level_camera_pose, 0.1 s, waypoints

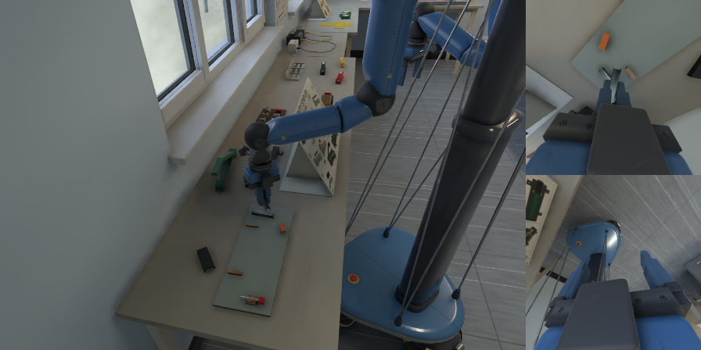R 528 490 1199, 0 100 0, 81 0 59, 94. L -37 659 733, 0 100 0, -91 0 -41, 12. Base. Camera 1501, -4 61 79, 100 6 0
R632623550500600500581500559094 L491665433500600500409500459012 B500500500

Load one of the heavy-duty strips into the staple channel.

R632622549 L491660448500600500405500468009
